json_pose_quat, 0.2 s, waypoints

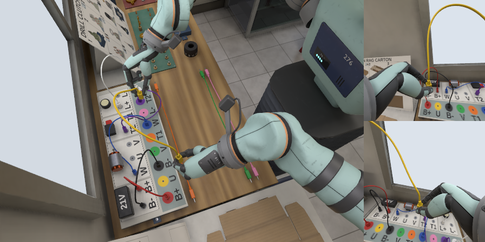R 664 -55 272, 14 57 -81, 97 -23 1, 0, tips 13 31 105, 14 50 106, 6 37 53. L 620 144 271, 32 -50 -80, -87 -49 -4, 1, tips 13 -30 104, 13 -49 106, 6 -37 53. Base. Camera 649 290 746, -11 -44 -89, -95 30 -3
{"right": {"position": [0.664, -0.055, 0.272], "rotation": [0.188, -0.745, -0.591, -0.245], "gripper": 0.000, "thumb": [0.013, 0.031, 0.105], "index": [0.014, 0.050, 0.106], "middle": [0.006, 0.037, 0.053]}, "left": {"position": [0.620, 0.144, 0.271], "rotation": [0.143, 0.817, -0.482, 0.280], "gripper": 0.001, "thumb": [0.013, -0.030, 0.104], "index": [0.013, -0.049, 0.106], "middle": [0.006, -0.037, 0.053]}, "base": [0.000, 0.000, 0.000]}

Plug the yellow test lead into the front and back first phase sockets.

{"right": {"position": [0.703, -0.024, 0.269], "rotation": [0.203, -0.740, -0.583, -0.268], "thumb": [0.015, 0.047, 0.099], "index": [0.016, 0.034, 0.101]}, "left": {"position": [0.637, 0.139, 0.270], "rotation": [0.153, 0.816, -0.473, 0.297], "gripper": 0.000, "thumb": [0.014, -0.043, 0.099], "index": [0.015, -0.035, 0.101]}}
